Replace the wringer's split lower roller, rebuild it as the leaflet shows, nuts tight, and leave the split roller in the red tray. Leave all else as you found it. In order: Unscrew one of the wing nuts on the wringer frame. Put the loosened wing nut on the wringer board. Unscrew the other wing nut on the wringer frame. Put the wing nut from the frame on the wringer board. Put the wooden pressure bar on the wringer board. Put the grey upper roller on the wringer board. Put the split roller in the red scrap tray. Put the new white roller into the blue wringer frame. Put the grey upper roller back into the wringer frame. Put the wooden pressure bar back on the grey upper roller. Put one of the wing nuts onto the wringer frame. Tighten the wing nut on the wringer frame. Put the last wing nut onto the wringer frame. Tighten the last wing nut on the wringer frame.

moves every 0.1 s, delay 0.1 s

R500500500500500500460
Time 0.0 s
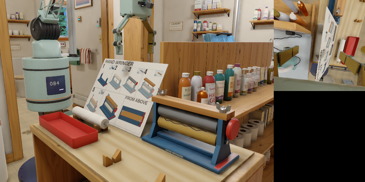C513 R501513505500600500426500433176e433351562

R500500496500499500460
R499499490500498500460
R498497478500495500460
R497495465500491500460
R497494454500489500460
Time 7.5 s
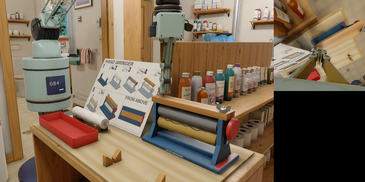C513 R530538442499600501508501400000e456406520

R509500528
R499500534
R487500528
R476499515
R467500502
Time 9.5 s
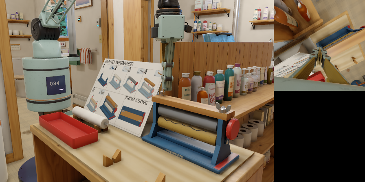C513 R528538455500600499508499400000e456396528

R469499491
R482500487
R494501487
R499500489
hold
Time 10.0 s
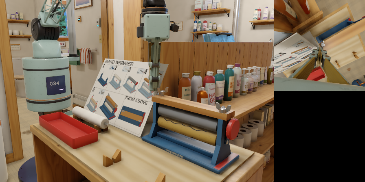C513 R517538450501600500508500400000e449392524

hold
R500500500
hold
R500499500
R500495500
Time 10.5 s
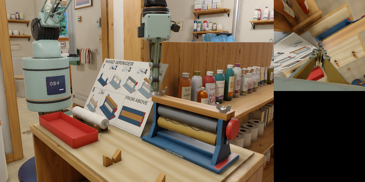C513 R518538449500600500508500400000e449393524

R501491500
R507486499
R513485498500500500537
R517489498
R516496498
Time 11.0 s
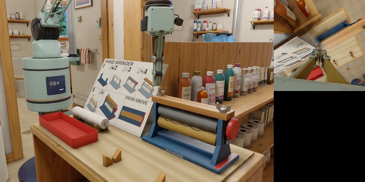C513 R521532449500600500508500400000e449392525

R511500498
R505501498
R502499499
hold
hold
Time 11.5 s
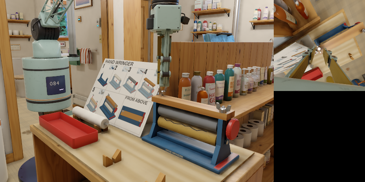C513 R525532448500600500508500400037e452395525

hold
R500501500500499500500
R500502500500496500500
R500504500500491500500
R500505500500488500500
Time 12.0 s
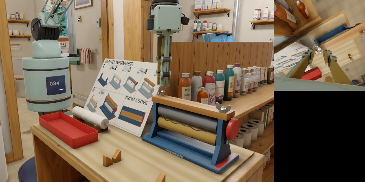C513 R525532448500600500514500401037e452396525

R500508500500488500500
R500510500500490500500
R500513500500494500500
R500513500
R500509500
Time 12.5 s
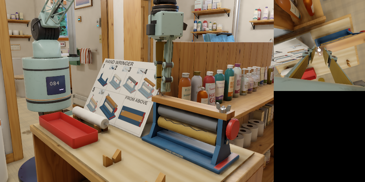C513 R525538448500600500528500404037e453398524

R500504500500500500471
R500501500
R500502500
hold
R500500500
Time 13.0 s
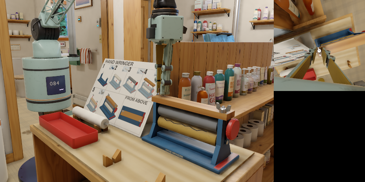C513 R525539448500600500528501404019e454399523

hold
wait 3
R500494499
R500488499
R496482496499502499500
R489483491500505500500
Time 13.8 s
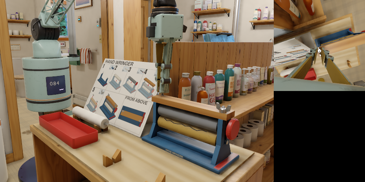C513 R525537448500600500528500404017e453398524

R475492483500510500500
R464503474501515500500
R459513471501518500500
R459518471500518500500
R465524476499517501500
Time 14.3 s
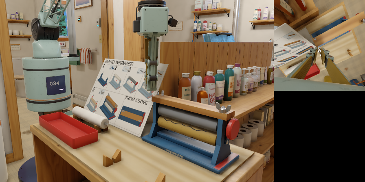C513 R512535439500600501508501400017e445395519

R471528480499518501500
R474535482499518501500
R474540482499518500500
R472543482499518500500
R473543482499518500500
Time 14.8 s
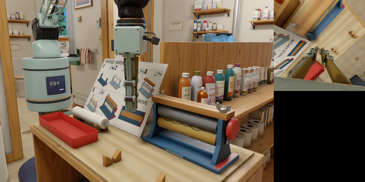C513 R496551428500600501476501403017e439403509

R473543483499518500500
R475542484499517500500
R482537488498513500500
R490531493498507500500
R496522498
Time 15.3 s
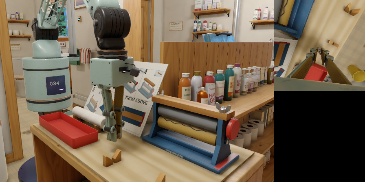C513 R482574419500600501447501415017e434417497

R499516499
R501509500
R501505501500500500518
hold
R500499500
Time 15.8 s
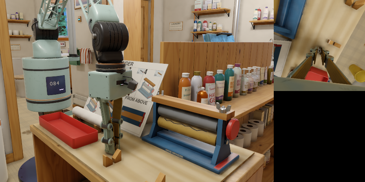C513 R482581419500600500446500416017e435420496

hold
hold
hold
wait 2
R500494500
R501486500
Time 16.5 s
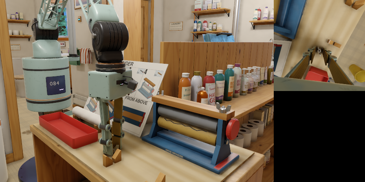C513 R482580419500600500446500416035e435419497

R507474498499500499500
R516466495499499497465
R528463491498499495500
R536464487497498494500
R541467486496498493500
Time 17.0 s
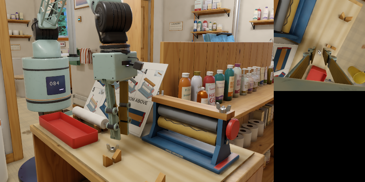C513 R492564416506600497448500415022e435412501

R542466486496498492500
R542465486496498491500
R542466486496497491500
R542466486495497491500
R543466486495498490500
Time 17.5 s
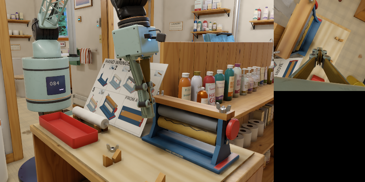C513 R514546408519598490452501412000e439410504

R545469486495498489500
R546471488495497489500
R549476491495497490500
R552480493495498490500
R555486495495498490500
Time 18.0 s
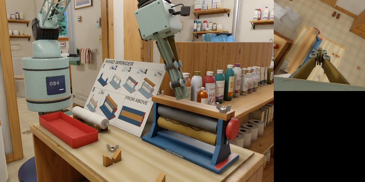C513 R538531403533593484456501410000e444413506

R554490497495498491500
R551495500495498491500
R546498501496498492500
R534500501497499493500
R524501501497499494500
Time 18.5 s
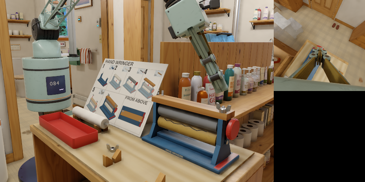C513 R562528402543588481458500409000e453423507

R513500501
R506500500
R502502499
hold
hold
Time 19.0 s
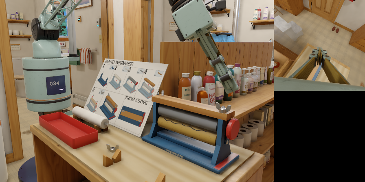C513 R565528402546586479459500409000e454423508

R500506500
R500512500
R500519500
R500521500
R500518500
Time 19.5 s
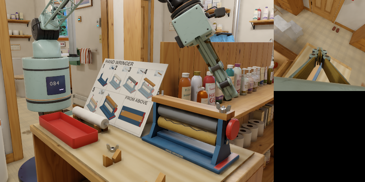C513 R565535403547586479459500409000e454426507

R498513501
R491507505
R482504508
R475500508
R472500504
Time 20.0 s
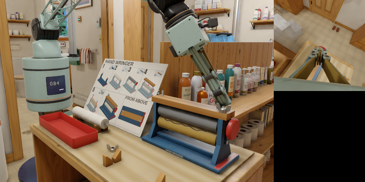C513 R561539405547585478459500409000e453423507

R476500490
R482501476
R491501469
R500501471
R518502477
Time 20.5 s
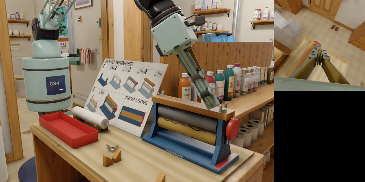C513 R551538397547586479459500409000e447421504

R531502482
R534501492
R529502504
R523501520
R518502529
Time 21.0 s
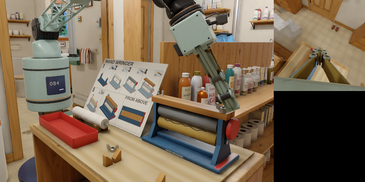C513 R564538393546586479459500409000e454440502

R506502532
R493502527
R475500520
R465500515
R469500500
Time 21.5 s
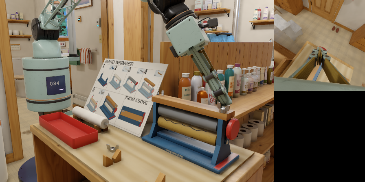C513 R559539406548585477459499409000e451418509

R477501485
R486501473
R491500469
R505501470
R523501478
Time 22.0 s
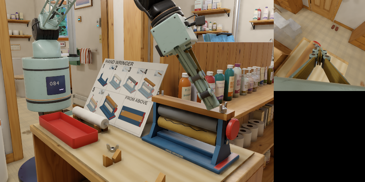C513 R552539395547586480459501409000e447426502

R532501486
R533501493
R528501509
R523501523
R514502530
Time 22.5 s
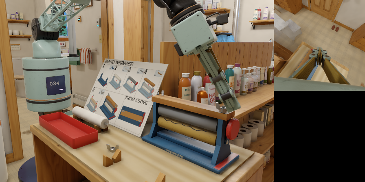C513 R564538395546586480459500409000e454439502

R504503529
R486500526
R470499518
R466500509
R472500497
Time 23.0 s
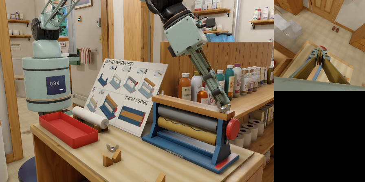C513 R557539406548585477459499409000e450417508

R480502482
R486500471
R496500468
R510500473
R526500481
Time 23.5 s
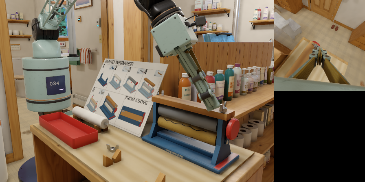C513 R552539394546586480459501409000e447427501

R534500485
R532501498
R525501513
R520501525
R514502531
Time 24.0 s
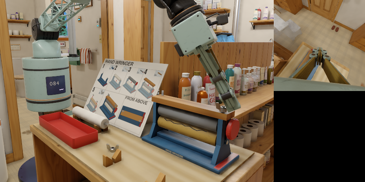C513 R564538394546586480459500409000e454441501

R498502529
R481500524
R468499514
R467500508
R473500492
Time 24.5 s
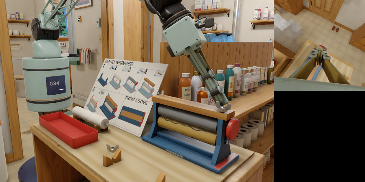C513 R557539406548585478459499409000e450417508

R481500477
R490500470
R497500470
R515500475
R530501481
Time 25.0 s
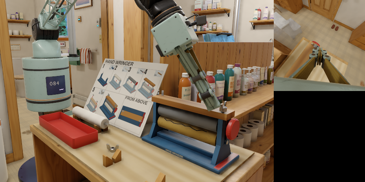C513 R553539393546586480459501409000e448429501

R534502491
R529501501
R525500516
R519501528
R506499531
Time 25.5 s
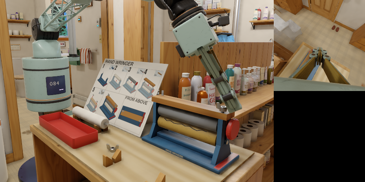C513 R565539396546586479459500409000e455438503

R494499528
R477500521
R466500517
R470500506
R477501499
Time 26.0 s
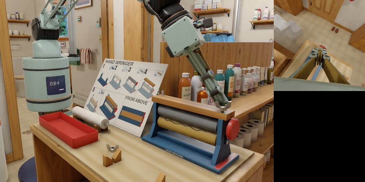C513 R556539406548585477459499409000e450416508

R490500491
R495501491
R497499494
hold
hold
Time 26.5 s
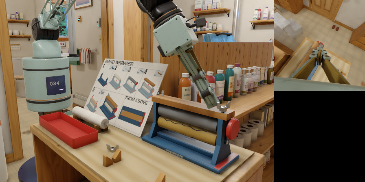C513 R553539403547586479459500409000e448418506

hold
R500495500
R501488499
R505481496
R511478493500500500537
R516484490
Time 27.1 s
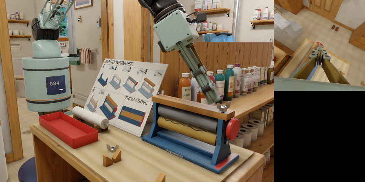C513 R554534402547586479459500409000e448418506

R516493490
R512502492
R507502495
hold
R501500499
